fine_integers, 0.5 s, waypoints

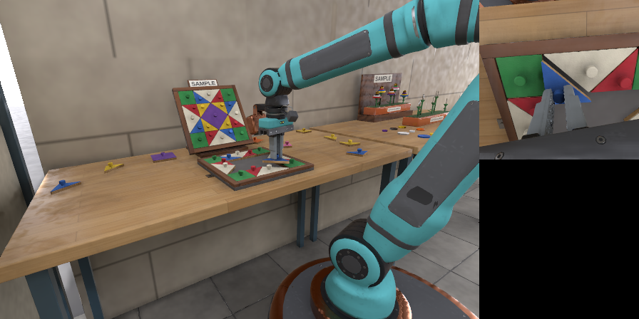R 354 20 57, 0 0 -100, 3 100 0, 15. Camera -183 603 286, 75 -60 -29, -63 -77 -4
35400,2034,5653,-406,-31401,30,1496

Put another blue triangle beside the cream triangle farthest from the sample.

35089,2023,3546,-405,-31415,27,1196
